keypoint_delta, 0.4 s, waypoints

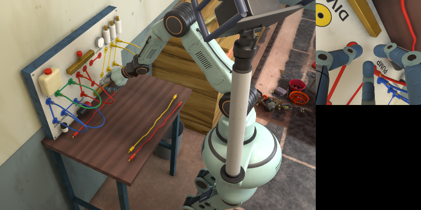R -260 1002 1171, -75 64 15, 3 27 -96, 20, tips 0 -18 147, 15 9 147, -16 9 147. Base. Camera 1948, 0 70 72, 100 -1 0

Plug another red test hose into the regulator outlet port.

R472477508593548546582551557t500500499i501501500m500500500 B500500500
